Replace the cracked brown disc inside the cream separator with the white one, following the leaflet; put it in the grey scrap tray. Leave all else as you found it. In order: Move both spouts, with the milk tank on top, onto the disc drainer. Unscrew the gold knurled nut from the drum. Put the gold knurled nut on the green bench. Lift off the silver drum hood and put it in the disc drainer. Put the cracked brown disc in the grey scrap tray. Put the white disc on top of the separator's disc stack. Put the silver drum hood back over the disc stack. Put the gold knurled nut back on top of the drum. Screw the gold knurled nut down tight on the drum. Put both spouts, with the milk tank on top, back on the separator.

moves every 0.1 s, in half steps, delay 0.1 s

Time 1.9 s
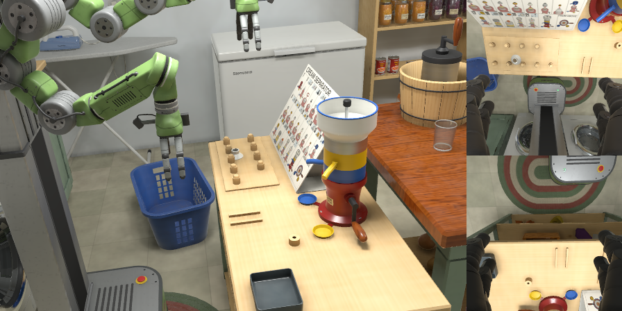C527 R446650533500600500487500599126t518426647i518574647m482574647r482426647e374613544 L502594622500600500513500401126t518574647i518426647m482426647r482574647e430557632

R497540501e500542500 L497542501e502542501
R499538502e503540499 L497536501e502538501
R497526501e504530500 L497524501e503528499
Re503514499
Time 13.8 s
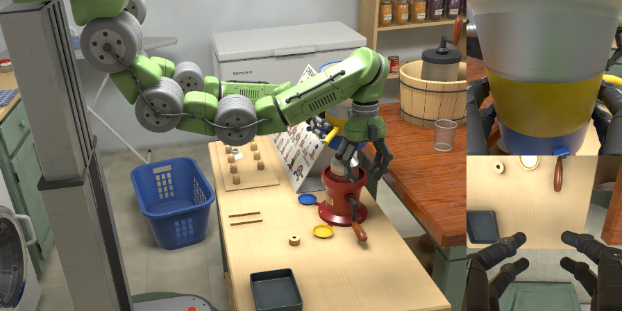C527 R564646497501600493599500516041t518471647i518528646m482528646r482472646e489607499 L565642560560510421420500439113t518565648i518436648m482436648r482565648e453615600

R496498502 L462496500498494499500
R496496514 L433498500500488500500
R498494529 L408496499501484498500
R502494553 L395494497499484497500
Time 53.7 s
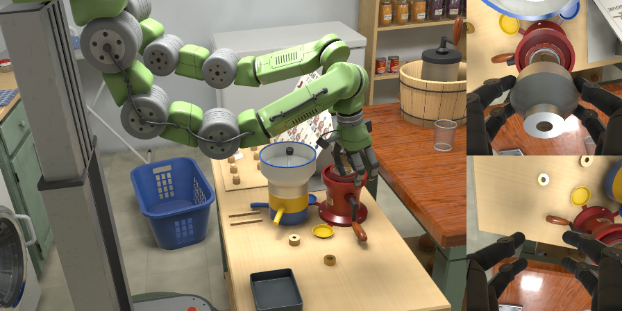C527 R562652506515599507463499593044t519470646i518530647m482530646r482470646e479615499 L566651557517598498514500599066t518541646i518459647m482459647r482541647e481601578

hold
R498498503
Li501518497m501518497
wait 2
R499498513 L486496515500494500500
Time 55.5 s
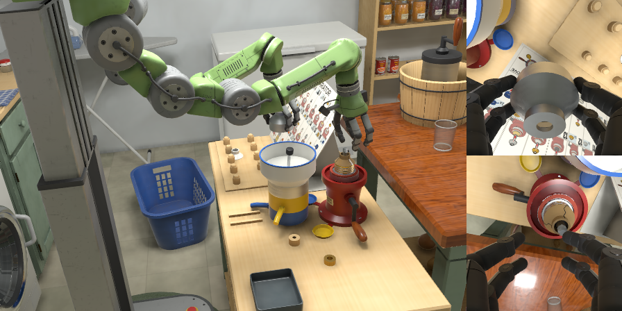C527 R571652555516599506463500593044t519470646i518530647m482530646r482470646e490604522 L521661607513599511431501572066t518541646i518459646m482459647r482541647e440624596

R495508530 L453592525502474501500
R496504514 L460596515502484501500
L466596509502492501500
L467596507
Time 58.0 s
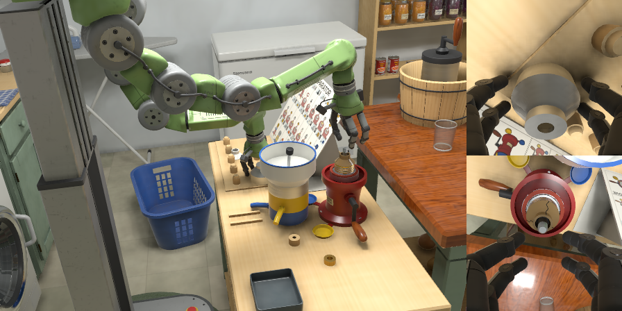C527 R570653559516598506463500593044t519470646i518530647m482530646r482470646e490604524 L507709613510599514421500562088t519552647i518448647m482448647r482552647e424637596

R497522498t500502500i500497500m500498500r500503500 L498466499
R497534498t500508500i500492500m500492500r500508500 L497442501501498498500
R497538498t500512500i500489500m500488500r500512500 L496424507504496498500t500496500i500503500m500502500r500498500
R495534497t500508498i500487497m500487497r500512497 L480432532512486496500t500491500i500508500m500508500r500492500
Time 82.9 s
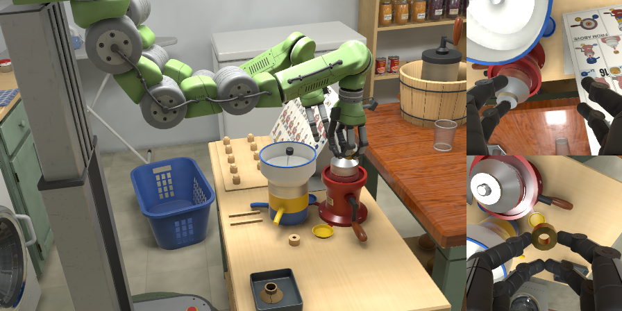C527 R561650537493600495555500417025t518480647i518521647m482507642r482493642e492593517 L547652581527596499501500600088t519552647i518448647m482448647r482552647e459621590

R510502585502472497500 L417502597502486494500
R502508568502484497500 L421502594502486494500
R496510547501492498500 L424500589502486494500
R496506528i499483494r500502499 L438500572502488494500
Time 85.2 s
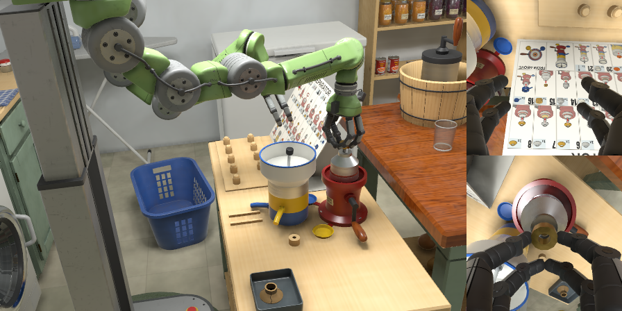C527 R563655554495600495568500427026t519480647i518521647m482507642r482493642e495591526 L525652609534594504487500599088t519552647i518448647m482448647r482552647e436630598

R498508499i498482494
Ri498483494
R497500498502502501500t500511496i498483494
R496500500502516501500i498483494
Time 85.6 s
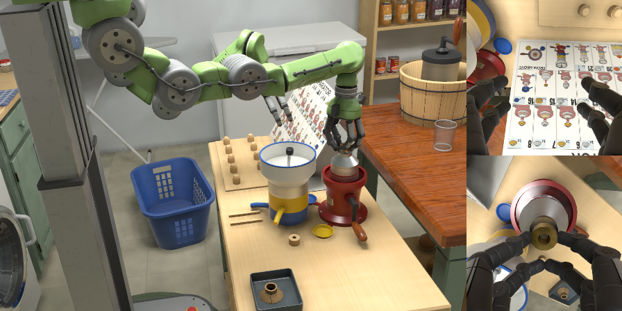C527 R563657554495600495568500426026t519480647i518521647m482507642r482493642e495591526 L525652609534594504487500599088t519552647i518448647m482448647r482552647e436630598

R493500503500536500500i498483494
R494500506500558500500i498483494
R495500508500576500500t500512496i498483494
R495500511500594500500i498482494m500497499
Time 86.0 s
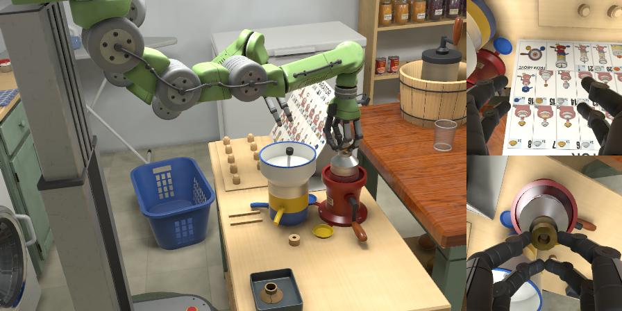C527 R562657555494600498539500408025t519479647i518521646m482507642r482493642e495593526 L525652609534594504487500599088t519552647i518448647m482448647r482552647e436630598

R496500514500608500500i498482494r500503499
R500500514500614500500i498482494
R503500514500616500500i498482494
R507500511500616500500i498483494m500498499r500502499
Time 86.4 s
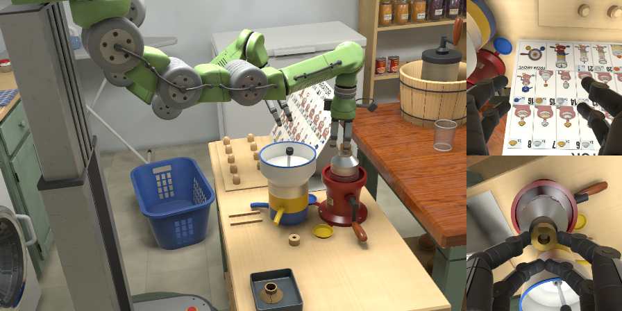C527 R562657558494600502470500405025t519479647i518521646m482507642r482493642e495595526 L525652609534594504487500599088t519552647i518448647m482448647r482552647e436630598

R509500508500616500500i498483494
R511500505500616500500i498483494
R512500503500616500500i498483494
R514500500500614500500i498483494
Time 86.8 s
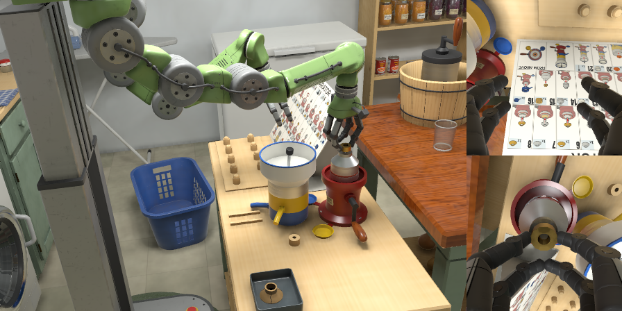C527 R565657561498600506404500473025t519479647i518521646m482507642r482493642e496598526 L525652609534594504487500599088t519552647i518448647m482448647r482552647e436630598

R514500497500614500500i498483494
R513500491501616498500i498483494
R510500488501616498500i498483494
R510500485500616500500i498483494
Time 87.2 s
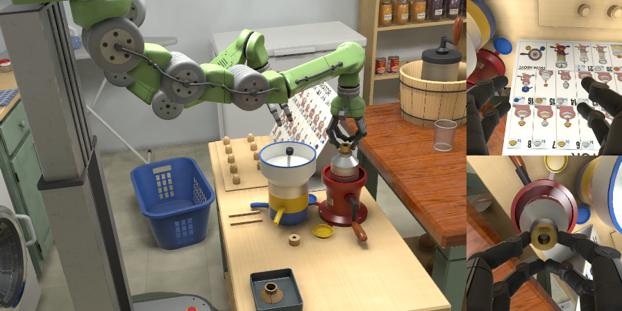C527 R569657561503600506412500548025t519479647i518521646m482507642r482493642e496599526 L525652609534594504487500599088t519552647i518448647m482448647r482552647e436630598

R506500483500616500500i498483494
R502500482500616500500i498483494
R499500483500616500500i498483494
R495500482500616500500i498483494
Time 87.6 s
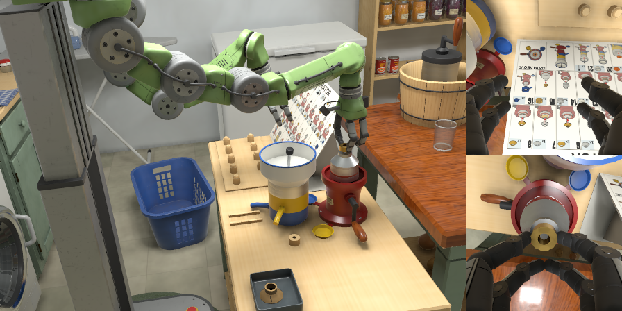C527 R571657558506600501481500598025t519479647i518521646m482507642r482493642e496600526 L525652609534594504487500599088t519552647i518448647m482448647r482552647e436630598

R492500483500614500500i498483494
R489500484500614500500i499483494
R485500486500616500500t500509497i499487496m500499499
R483500489500616500500t500503499i500496499m500499500r500501500
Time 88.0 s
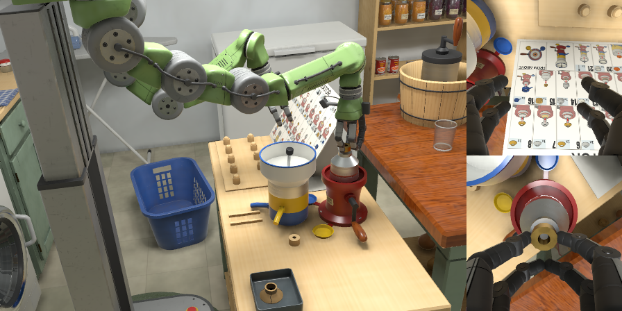C527 R570657554505600496572500570026t519479647i518521646m482507642r482493642e496600526 L525652609534594504487500599088t519552647i518448647m482448647r482552647e436630598

R481500493500606500500t500499500i500501500m500501500r500499500
R486500496500566500500t500499500i500501500m500501500r500498500
R494498498499524502500t500498500i500501500m500502500r500498500
Rt500497500i500501500m500503500r500497500
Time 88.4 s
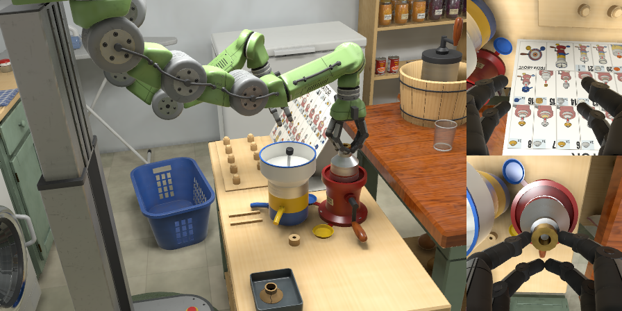C527 R567658553501600494599500516029t519478647i518523647m482508642r482492643e495601526 L525652609534594504487500599088t519552647i518448647m482448647r482552647e436630598

Rt500494500i500505500m500509501r500491501
Rt500493500i500507500m500516503r500484503
R497498498t500496500i500505500m500516503r500484503
Ri500501500m500512503
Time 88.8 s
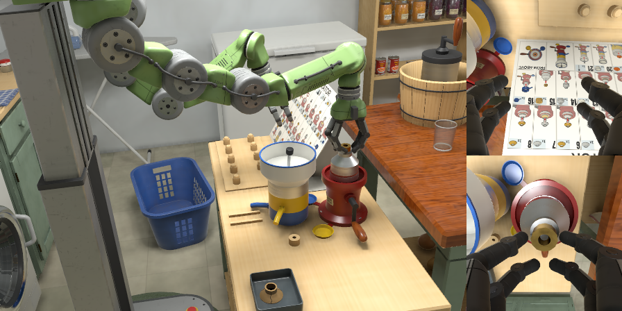C527 R567657553500600493599501514039t519472647i518528647m482516644r482484644e496600526 L525652609534594504487500599088t519552647i518448647m482448647r482552647e436630598

R498498499501492498500r500494502 L497500501t500501500i500498500m500498500r500502500
R504498500501450498500m500503501r500497501 L502504511510504499500t500507500i500493500m500493500r500507500
R510498504500406500500 L508510529522512500500t500512500i500487500m500487500r500513500
R512498507500388500500m500501500r500499500 L515520555542522498500t500513501i500484500m500484500r500516500
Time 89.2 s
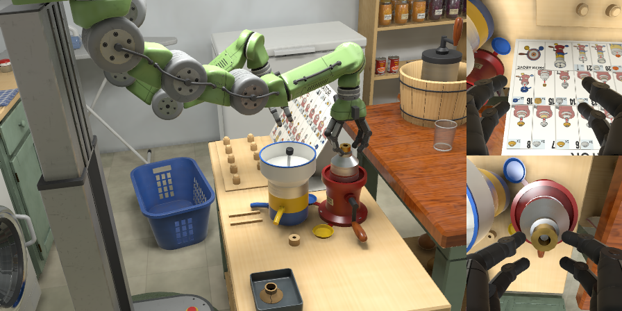C527 R568658553502600494592500539042t519471647i518529647m482528646r482472647e496600526 L525653611535593508490495599097t519557647i518444647m482443647r482556647e436630597

R510498511500384500500 L522530578559530497500t500514500i500485499m500485499r500515499
R504498512500384500500 L527528595570536497500
R503496514501386498500 L527520607578540497500t499506499i500496500r500504500
R500498514500386500500 L524514612583544500500m500499500
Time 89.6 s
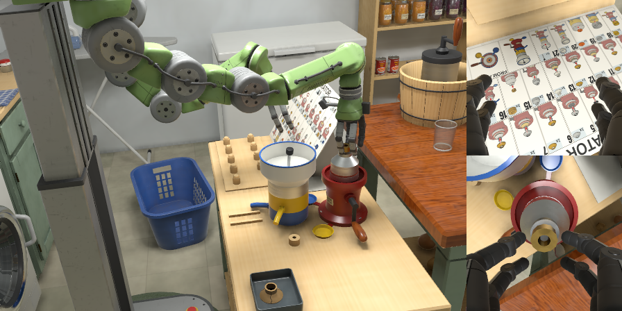C527 R570657555506600497538500592042t519471647i518529647m482529647r482472647e496600526 L531658627540585534509459591126t519572647i518427646m482427646r482573646e434633597

R496500514500384500500 L522510611586548502500
R491498514500384500500 L515508607588550506500
R488500511500384500500 L507510597589554509500
R486496510500384500500 L497514579590558512500
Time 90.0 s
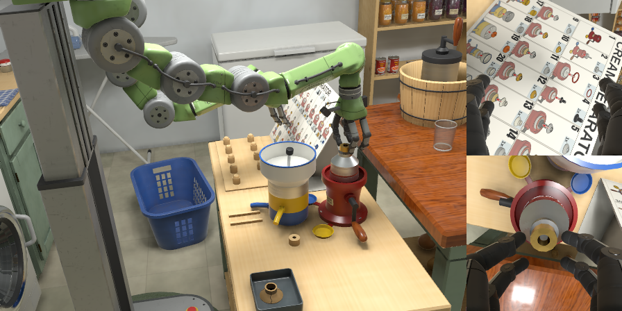C527 R570658559505600503444500583042t519471647i518529647m482529647r482471647e496599526 L537660656559550564540414532126t518575646i518426647m482426646r482574647e424638597

R484496506502390501500 L489520559584556513500
R487498501502424501500 L486518529560540510500
R492500497500458500500 L489512507533522504500
R494500498500472500500 L492508497519514503500
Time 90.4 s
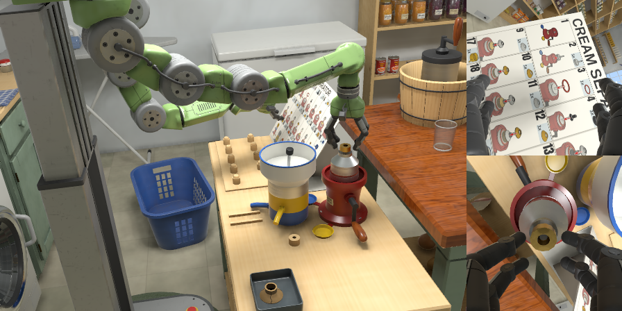C527 R568657561502600506405500532042t519471647i518529647m482529647r482471647e496598526 L536663666576525559548416474126t518575646i518426647m482426646r482574647e419639596

R494498498500476500500 L493508496518514505500
R494496498501476498500 L492508497518514505500
R494498498501476498500 L492508497517512504500
R494498498500478500500 L491508499517512504500
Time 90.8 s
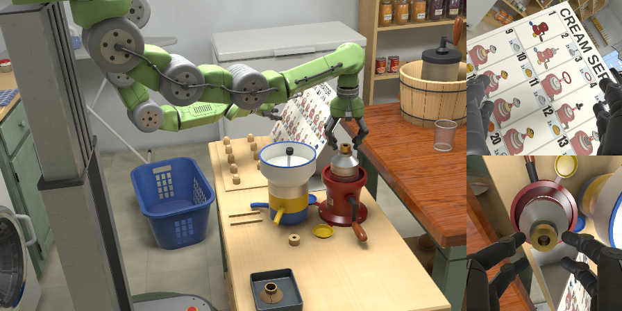C527 R567657561501600506401500511042t519471647i518529647m482529647r482471647e495598526 L536665666582520554547423457126t518575646i518426647m482426646r482574647e417639595

R494498498500478500500 L491506499517514504500
R494498498500476500500e502498501 L491506499517514504500e519438512
R490498496500454500500 L486512484532526506500
R487498494500418500500 L477530457556548509500
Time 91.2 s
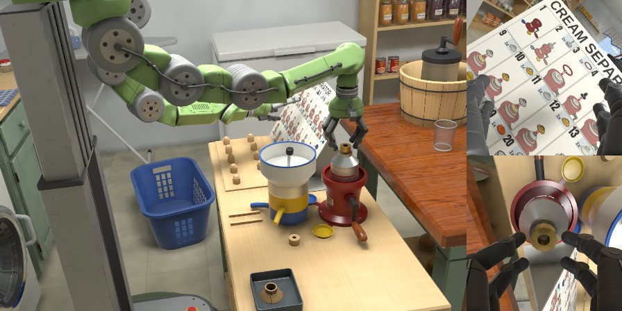C527 R566658561500600506400500493042t519471647i518529647m482529647r482471647e495598526 L534667665586516548544431443126t518575646i518426647m482426646r482574647e419630597

R482500491500394500500 L470548424566562511500
R484498488500386500500e500498500 L468548401563566509500e504506509
R488498485500384500500e503500499 L469542393556564502500e506506509
R489498484500384500500 L471534389546560498500
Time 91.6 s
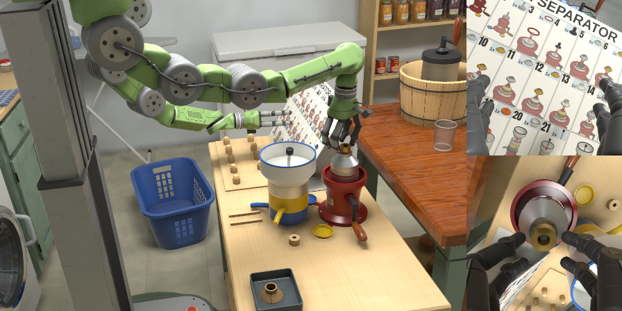C527 R563657560496600504430500428042t519471647i518529647m482529647r482471647e495598526 L529675650599508514516468407126t518574646i518426647m482426646r482574647e419627598

R492498483500382500500 L475528387536558495500
R497498482500384500500 L476524388529556492500
R500498481500384500500t500506500i500494500m500495500r500506500 L476520388522552495500
R504498483500384500500t500512500i500489500m500489500r500511500 L475518387517552496500
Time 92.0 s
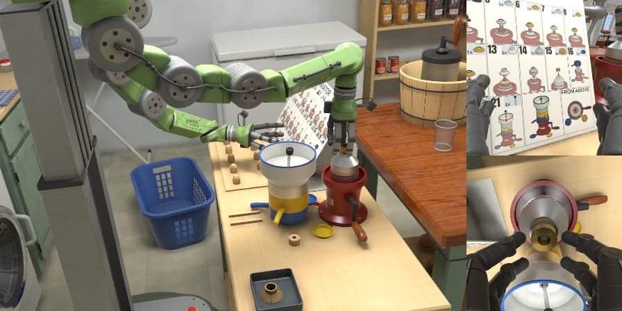C527 R562657556494600499523500403042t519471647i518529647m482529647r482472647e495596526 L522683621595506469469499405126t518574646i518426647m482426646r482574647e420630598

R503498488500410500500t500505498i500493498m500493498r500507498 L470520386509550496500
R500498493500458500500t500516494i500476491m500476491r500524491 L468520390504550500500
R498498496500490500500t500527487i500461479m500463480r500537480e502500501 L466518393501548503500e518498509
Rt499534482i500454471m500460474r500540474 L465516402498544506500
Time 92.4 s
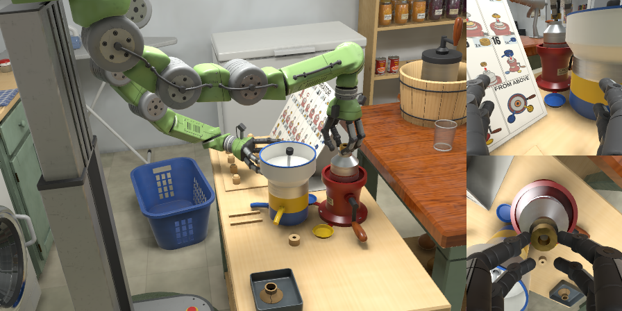C527 R563658554495600496568500427026t519479646i518521646m482516644r482484644e495595526 L516688599580508441441504420126t518574646i518426647m482426646r482574647e420631598

Ri500455472m500473482r500527482 L468514420497536508500
Rt500532484i500456474m500474484r500526484e505474503 L476510445498524506500
Rt500530485i500458476m500476486r500524486e505472503 L488504471499514502500
Rt500528487i500460478m500478488r500522487 L493500489
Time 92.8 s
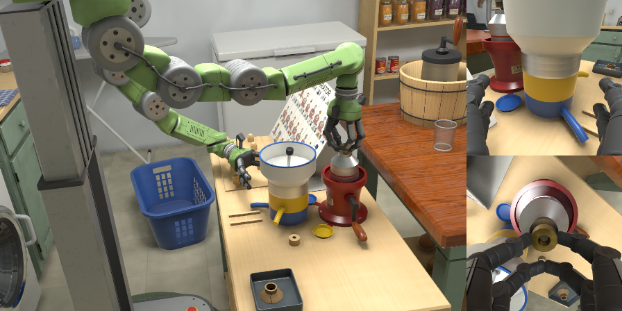C527 R563658554495600496568500427024t518480645i518520646m482505640r482495640e495594526 L509691581562511423422500437126t518574646i518426647m482426646r482574647e422631599

Rt500526488i500461480m500480489r500520488 L499498497
Rt500525489i500463482m500482490r500519490e505476503
Rt500523490i500465483m500483491r500517491e505478503
Ri500466484m500484492r500516492
